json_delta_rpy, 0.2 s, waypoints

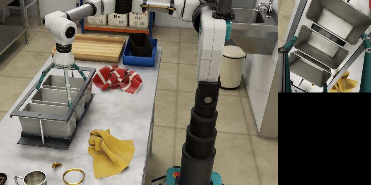R 617 137 120, 9 0 -100, -99 4 -9, 175, tips 0 -111 194, 113 68 182, -114 69 181. Base. Camera 173 1415 926, 8 -85 -51, -99 -11 3

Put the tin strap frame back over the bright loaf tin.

{"arm": {"position": {"x": -0.1, "y": -0.6, "z": 2.4}, "rotation": {"roll": 0.0, "pitch": -0.3, "yaw": 0.0}, "thumb": {"thumb_x": 0.0, "thumb_y": -31.8, "thumb_z": -20.6}, "index": {"index_x": 9.8, "index_y": 17.3, "index_z": -15.0}, "middle": {"middle_x": -9.0, "middle_y": 17.4, "middle_z": -15.0}}}
